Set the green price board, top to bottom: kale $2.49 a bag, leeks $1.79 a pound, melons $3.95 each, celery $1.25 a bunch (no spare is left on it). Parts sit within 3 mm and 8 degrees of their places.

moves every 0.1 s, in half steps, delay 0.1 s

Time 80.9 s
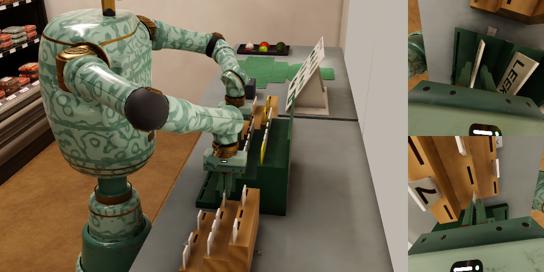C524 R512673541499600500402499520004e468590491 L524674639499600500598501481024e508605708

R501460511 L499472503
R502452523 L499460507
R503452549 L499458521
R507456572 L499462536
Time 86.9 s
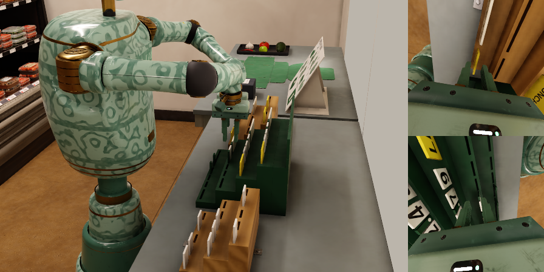C524 R519658600500600499402500520024e495587535 L524677678500600499598500481024e485598734

R496484389
R496490389
R496492389
R496494389
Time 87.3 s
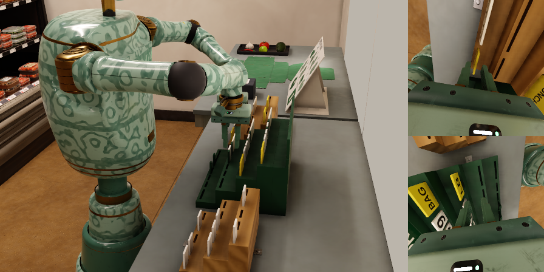C524 R518654577501600500402500520024e487582514 L524677678500600499598500481024e485598734

R496494389
R496494389
R496494389
R496494389
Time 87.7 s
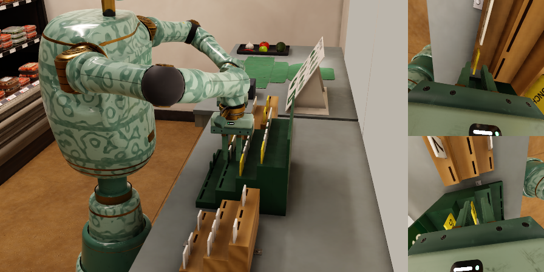C524 R518653553500600500402500520024e475580497 L524677678500600499598500481024e485598734

R496494389
R497492391
R497492391
R497494391
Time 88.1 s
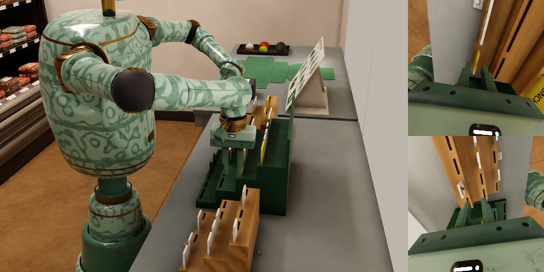C524 R517651529500600501402500520024e461578486 L524677678500600499598500481024e485598734

R497494391
R497496391
R496498393
R497502400
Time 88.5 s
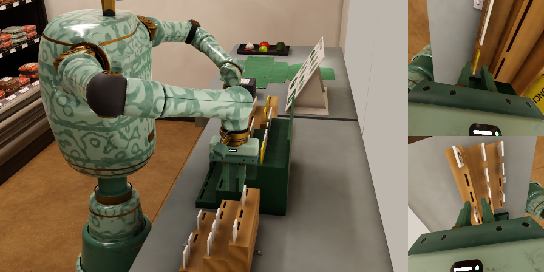C524 R516650505500600501402500520024e450578480 L524677678500600499598500481024e485598734

R497508415
R498514435 L500500500
R498518459
R499518483
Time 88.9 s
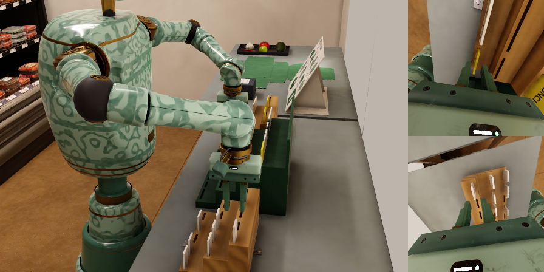C524 R515652486500600501402500520024e446580478 L524677678500600499598500481024e485598734

R499512498
R501504502
R501500502500500500500
hold
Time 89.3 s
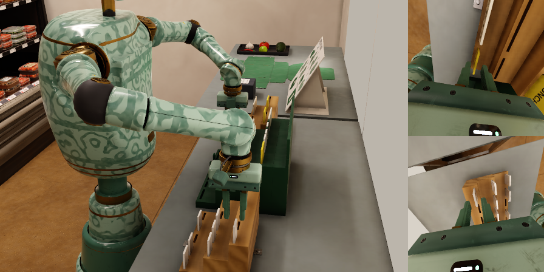C524 R515655484500600500402500520024e446581478 L524677678500600499598500481024e485598734

hold
hold
hold
R500498500
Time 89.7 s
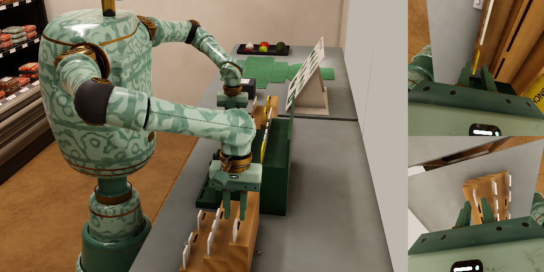C524 R515655484500600500402500520024e446581478 L524677678500600499598500481024e485598734

hold
R500498500
hold
hold
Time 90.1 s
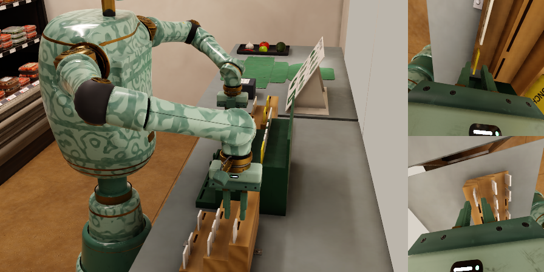C524 R515654484500600500402500520024e446581478 L524677678500600499598500481024e485598734

hold
hold
hold
R500514500
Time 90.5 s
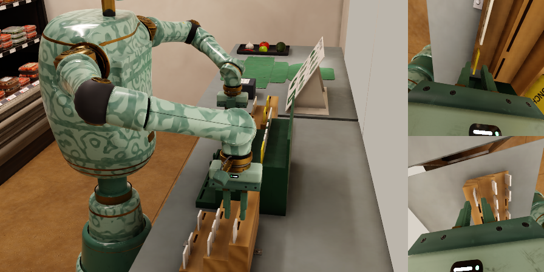C524 R515654484500600500402500520024e446581478 L524677678500600499598500481024e485598734

R499530498502500499500
R499538498
R500534500
R498520501
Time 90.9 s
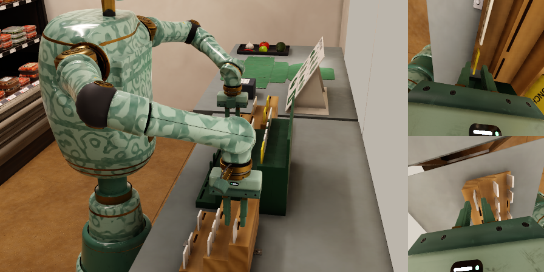C524 R516660484500600501402500520024e447583478 L524677678500600499598500481024e485598734

R498506501
hold
hold
R500500500500500500476
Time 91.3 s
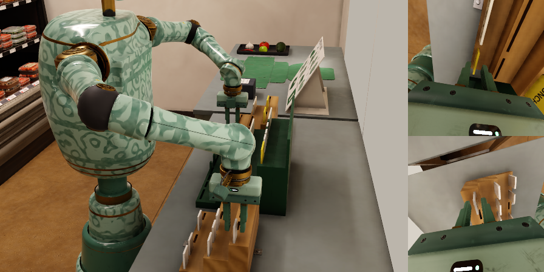C524 R515662484500600501402500520024e447584478 L524677678500600499598500481024e485598734

hold
hold
hold
hold
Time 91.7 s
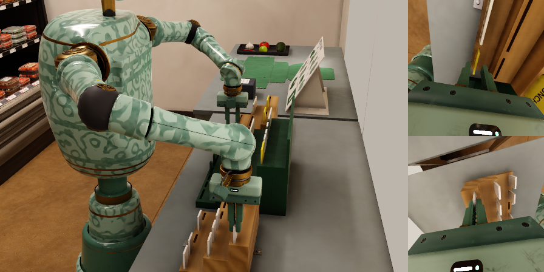C524 R516663484500600501402500520004e447584478 L524677678500600499598500481024e485598734

R498496501
R498490501
R499480498
R500472500
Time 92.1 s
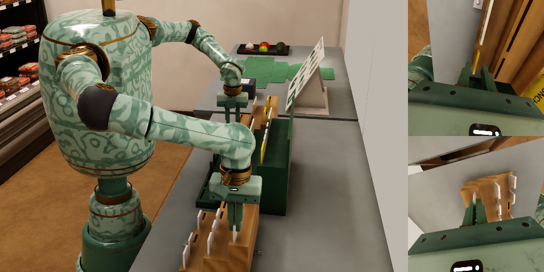C524 R515662484500600501402500520004e447584478 L524677678500600499598500481024e485598734

R500462513
R498458529
R500462555
R502474579
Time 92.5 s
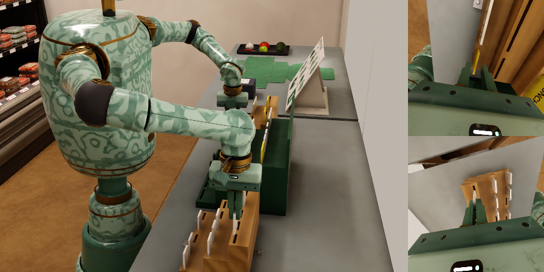C524 R515654487501600501402500520004e446581478 L524677678500600500598500481024e485598734

R501486597
R501494606e534490515
R499500606500500500500
R502502607
